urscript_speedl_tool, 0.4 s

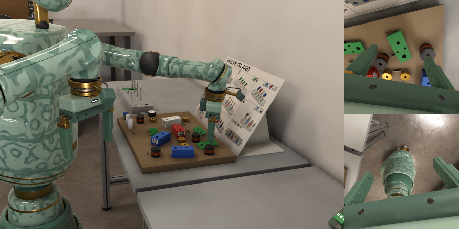R -177 339 728, 0 100 0, -55 0 -83, 110. L 144 460 1116, -3 100 9, -14 9 -99, 86. Base. Camera 520, 1 34 94, 100 -3 0

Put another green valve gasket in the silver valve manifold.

speedl(in_tool([0.000, 0.000, 0.000, 0.00, 0.00, 0.00]), a=5) # right
rq_move(0) # right
speedl(in_tool([0.001, 0.015, 0.016, 0.23, -0.23, 1.60]), a=5) # left
rq_move(56) # left
set_base([0.000, 0.000, 0.000])
